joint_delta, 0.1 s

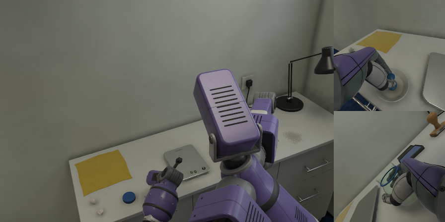R joints 23 90 -93 113 108 98 65, 245 -457 39, 94 30 -16, 31 -95 0, 30, tips 15 22 123, 21 73 124, 4 62 124, -12 68 120. L joints 78 14 -78 114 16 -82 99, 435 -146 62, 1 -47 -88, -100 -2 0, 8, tips 15 -31 124, 15 -61 125, 7 -45 63, -10 -43 56. Torso joints 416. Camera -30 694 1078, 36 -75 -56, -92 -39 -7

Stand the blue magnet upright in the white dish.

R500499501499501499500485t502522495i500490499m500494498r500495499 L499500499499499501500492t502484495i502515495m500500500r500500500
